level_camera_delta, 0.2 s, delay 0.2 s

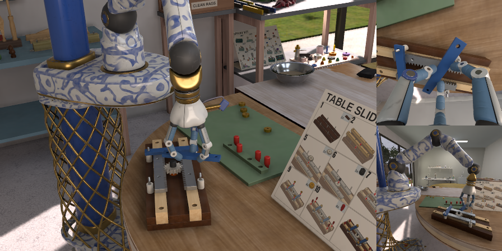R -16 549 1016, 2 100 8, -25 8 -96, 37, tips 0 -15 148, 26 19 146, -27 19 147. Base. Camera 1426, -2 42 91, 100 4 0

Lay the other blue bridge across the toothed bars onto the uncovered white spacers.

R460511453499463499485t500508497i500495499m500495499
